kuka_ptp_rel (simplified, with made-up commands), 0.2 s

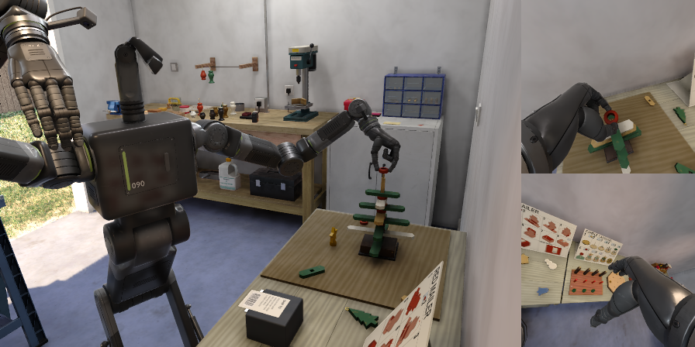R joints 123 45 -66 86 -95 111 -141, 439 -262 603, 0 0 -100, 100 0 0, 96, tips 15 -12 123, 21 106 124, 4 106 125, -13 107 122, -28 104 102. L joints 6 62 52 75 70 -93 6, 345 673 307, 25 -43 -87, -86 -50 0, 15, tips 15 -24 124, 15 -64 125, 6 -45 62, -10 -42 56, -22 -42 51. Torso joints 356. Base. Camera 1117 -381 739, -77 55 -33, 60 80 -4

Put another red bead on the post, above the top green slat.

L: PTP_REL {A1 0.02, A2 -0.12, A3 -0.14, A4 0.01, A5 -0.05, A6 0.16, A7 -0.03}
L: GRIP(0.0)
